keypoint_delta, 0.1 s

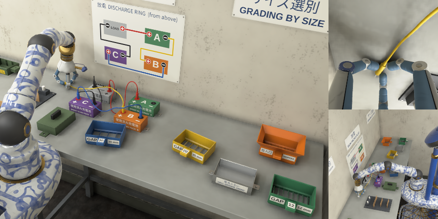R -446 838 1488, -11 99 3, -62 -5 -78, 22, tips 0 -19 133, 16 9 132, -16 9 133. Base. Camera 1690, 3 54 84, 100 -6 0

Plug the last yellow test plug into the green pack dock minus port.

R500502500503501504497500497t500500500i500500500m500500500 B500500500
